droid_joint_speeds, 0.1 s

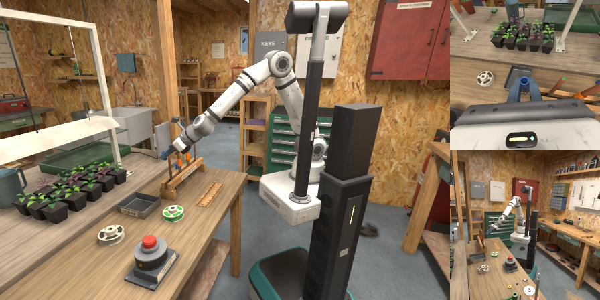R joints -80 23 110 77 -17 114, 230 633 1031, 40 69 -61, 88 -48 3, 17. Torso joints 466. Base. Camera -722 744 1401, 87 -36 -35, -38 -92 -1

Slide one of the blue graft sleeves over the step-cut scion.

[0.16, -0.06, 0.16, -0.45, -0.46, 0.75, 1.00, 0.000, 0.000, 0.000, 0.00]
